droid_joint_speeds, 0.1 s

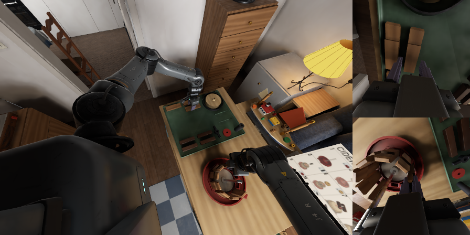R joints 95 2 -118 86 -63 7 13, 460 15 161, -1 0 -100, 31 95 0, 11. L joints 60 63 -88 79 -63 -8 104, 443 479 47, 0 0 -100, 2 -100 0, 47. Torso joints 772. Base. Camera 180 59 824, 14 42 -90, 95 -32 0

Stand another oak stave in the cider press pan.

[-0.09, -0.01, -0.05, -0.06, 0.06, -0.06, -0.04, 1.00, -0.14, -0.15, -0.03, -0.22, 0.18, 0.01, -0.08, 0.50, 0.000, 0.000, 0.000, 0.00]
